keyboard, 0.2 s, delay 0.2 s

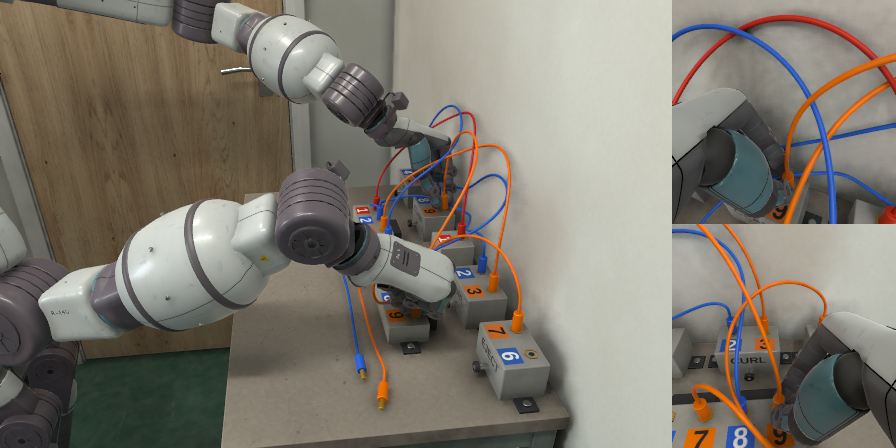R 103 479 642, 8 89 46, 97 5 -25, 0, tips 21 45 152, 25 71 155, 9 56 79. L 187 452 941, 30 89 -34, -73 -2 -69, 0, tips 17 -47 153, 26 -70 155, 8 -56 79. Camera 1372, -1 47 88, 100 2 0

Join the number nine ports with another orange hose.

-
